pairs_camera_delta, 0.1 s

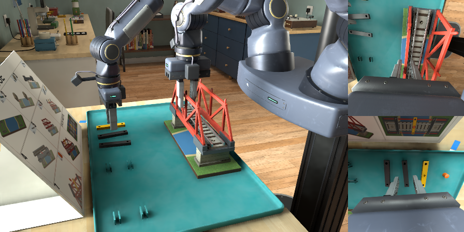R -190 20 890, -1 91 42, -39 -39 83, 38. L 35 -39 800, -1 91 42, 96 -11 27, 22. Base. Camera 444, 1 -91 -42

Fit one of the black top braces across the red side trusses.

R: position x=+0 y=+0 z=+0 | L: position x=+0 y=+0 z=+0 | base forward=+0 left=+0 turn_left=+0.0
